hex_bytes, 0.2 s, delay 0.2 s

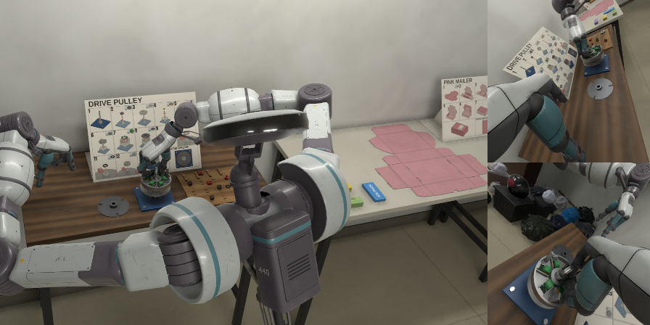R -166 1230 1561, -9 99 7, -82 -3 -57, 1, tips 24 42 134, 27 70 136, 9 56 79. L -460 1174 1435, 0 100 0, -61 0 -79, 76, tips 21 9 152, 22 -121 155, 8 -54 94. Camera 1326, 8 59 81, 99 -13 0

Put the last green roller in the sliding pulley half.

800800800800800800F687FF7E98027F982A8028007F98218008008008008008008F18017AC7FB80184E7FF800800800
